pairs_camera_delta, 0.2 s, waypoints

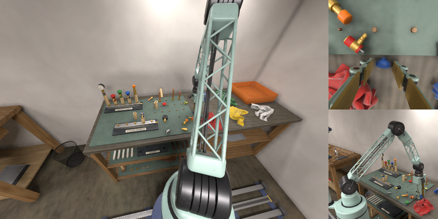R 312 23 1080, 12 75 66, -4 -66 75, 59. Base. Head -45 41. Camera 766, 0 -75 -66

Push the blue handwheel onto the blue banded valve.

position x=+0 y=+2 z=+2 rotation rx=+0.2 ry=+0.0 rz=-0.1 | base forward=+0 left=+0 turn_left=+0.0
